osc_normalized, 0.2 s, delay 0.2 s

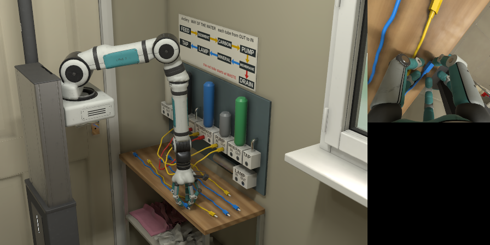R 406 -238 830, -1 -14 -99, -93 36 -4, 40, tips 0 -28 146, 27 -9 146, 17 23 147, -16 23 147, -26 -9 147. Base. Camera -578 -1834 1956, 48 79 -38, 85 -52 -1

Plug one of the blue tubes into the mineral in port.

[0.002, -0.003, -0.026, 0.002, -0.007, -0.007, 0.49, 0.000, 0.000, 0.000, 0.000, 0.000, 0.000, 0.000, 0.000, 0.000, 0.000, 0.000, 0.000, 0.000, 0.000, 0.000, 0.000, 0.000, 0.000]
